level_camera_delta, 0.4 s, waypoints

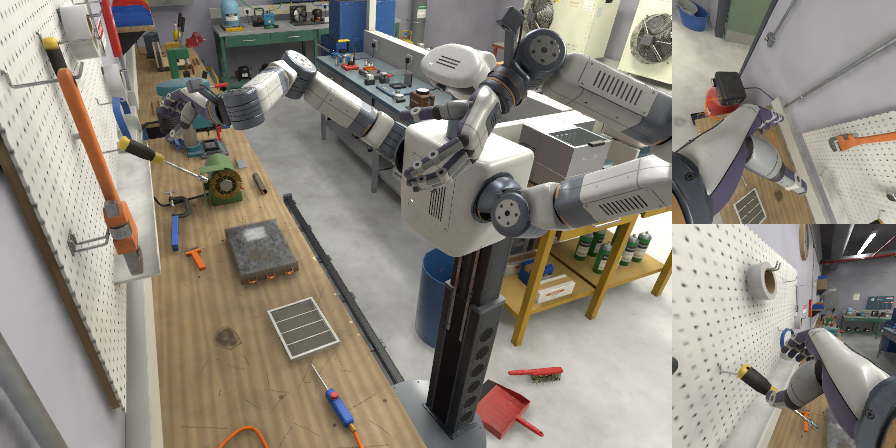R -383 359 974, -79 61 4, -31 -46 83, 67, tips 15 6 124, 21 88 125, 4 87 125, -13 88 122, -28 90 109. L 108 267 628, -92 36 17, 0 -43 90, 96, tips 15 12 123, 21 -106 124, 4 -106 125, -13 -107 122, -28 -104 102. Base. Camera 1891, 0 55 84, 100 1 0

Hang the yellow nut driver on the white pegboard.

R506496500499500504500t500500500i500500500m500501499r500500500l500500500 L500500500i500500500m500500500 B500500500
